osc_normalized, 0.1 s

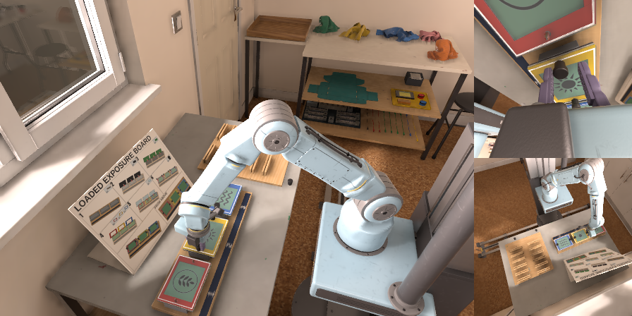R 534 187 815, 1 0 -100, 99 -15 1, 35. Base. Camera 244 689 1665, 24 -72 -65, -95 -30 -1

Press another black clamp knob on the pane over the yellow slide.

[-0.006, 0.005, 0.031, 0.000, 0.000, 0.000, 0.02, 0.000, 0.000, 0.000]
